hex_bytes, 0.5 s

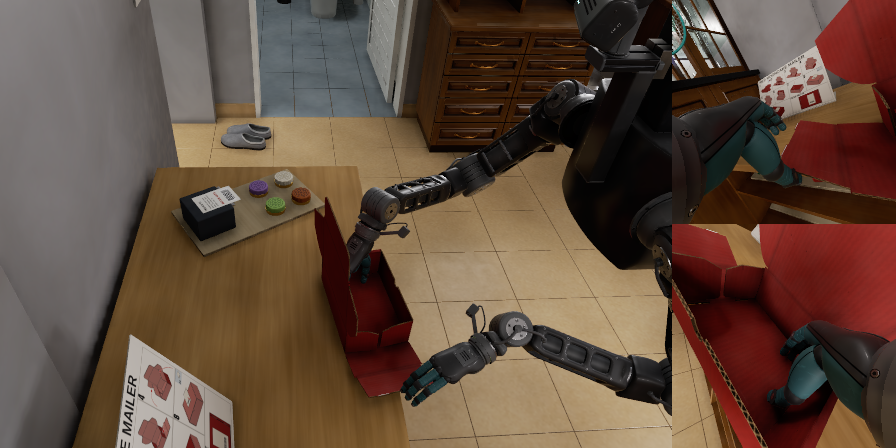R 89 1001 903, 4 100 -6, -72 -1 -69, 61, tips 16 9 124, 24 85 125, 6 85 125, -10 40 66. L 213 955 590, -55 82 -18, 66 55 52, 72, tips 15 -3 124, 21 -89 125, 4 -90 126, -13 -90 121. Base. Camera 1017, 3 66 75, 100 -5 0

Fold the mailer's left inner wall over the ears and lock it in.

80080080080080080054E7FE7F6811800800800800800800800800800A4A6EE5E8653BC48A648B8067EF7FD800800800800800800800800800800800800
